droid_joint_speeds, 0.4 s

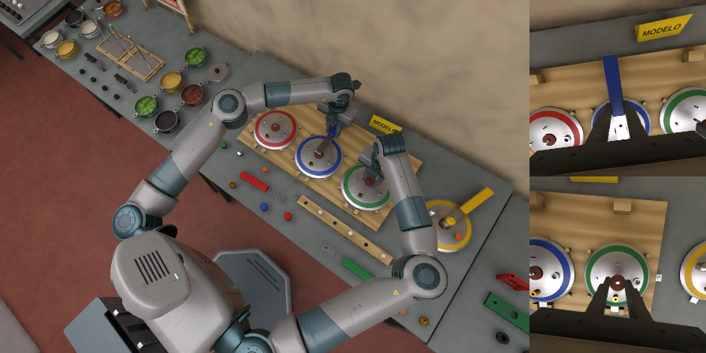R joints 91 27 -86 79 -90 94 -128, 703 -161 931, 0 0 -100, 1 -100 0, 34. L joints 99 7 -104 51 -75 86 -133, 773 60 938, 0 0 -100, 8 -100 0, 29. Torso joints 641. Base. Camera 254 -238 1961, 19 34 -92, 68 -72 -12

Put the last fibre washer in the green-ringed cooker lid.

[0.00, 0.00, 0.00, 0.00, 0.00, 0.00, 0.00, 0.99, -0.01, 0.00, 0.00, 0.00, 0.00, -0.01, 0.00, 0.85, 0.000, 0.000, 0.000, 0.000]
